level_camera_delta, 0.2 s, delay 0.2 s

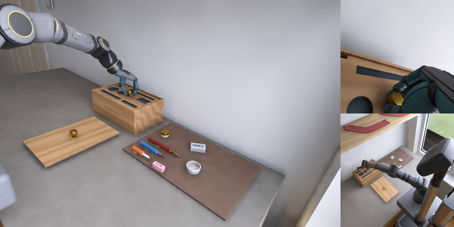R -145 355 841, 1 100 3, 98 -2 18, 10, tips 13 28 104, 18 52 106, 2 48 105. Base. Camera 472, 4 46 89, 100 -9 0

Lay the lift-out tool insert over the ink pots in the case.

R500519500503500498490t501513495i499489496m501495498 B500500500
